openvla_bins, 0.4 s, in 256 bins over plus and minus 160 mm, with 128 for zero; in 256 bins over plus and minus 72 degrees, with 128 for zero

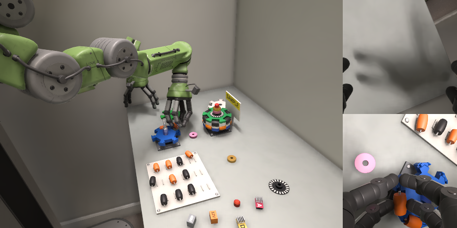R 27 36 821, -2 100 7, -70 3 -72, 0, tips 18 -8 145, 18 7 144, -18 15 146, -18 -15 146. L -137 -49 1021, 10 86 51, -96 -5 29, 123, tips 18 70 147, 18 -69 147, -18 -69 147, -18 69 147. Base. Camera 513, -10 -85 -51

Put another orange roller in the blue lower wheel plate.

127 134 130 128 128 128 0 128 128 128 128 128 128 128 128 128 128 128 128 128 128 128 128 128 128 247 128 128 128 128 128 128 128 128 128 128 128 128 128 128 128
